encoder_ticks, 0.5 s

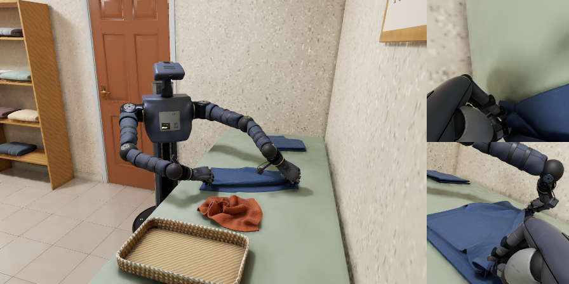R joints 66 9 -67 51 126 -69 -56, 550 100 39, -39 43 -81, 10 90 43, 0, tips 11 42 123, 21 50 126, 2 55 128, -13 47 122, -27 48 110. L joints 84 34 -95 42 47 -76 23, 679 508 32, -39 54 -74, -90 -39 20, 2, tips 18 -34 125, 22 -51 126, 4 -50 125, -12 -47 122, -28 -49 110. Torso joints 586. Base. Camera 1787 -294 691, -89 31 -33, 32 95 2
2802,2145,1283,2633,3479,1264,1408,0,11,42,123,21,50,126,2,55,128,-13,47,122,-27,48,110,3004,2438,972,2526,2587,1188,2307,2,18,-34,125,22,-51,126,4,-50,125,-12,-47,122,-28,-49,110,586,0,0,2048

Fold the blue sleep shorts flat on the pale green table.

2809,2137,1286,2605,3478,1251,1402,0,19,70,109,19,31,116,4,41,121,-12,47,122,-27,48,110,3003,2439,973,2523,2584,1191,2306,0,19,-70,109,19,-31,117,5,-41,120,-12,-47,122,-28,-50,110,586,0,0,2048
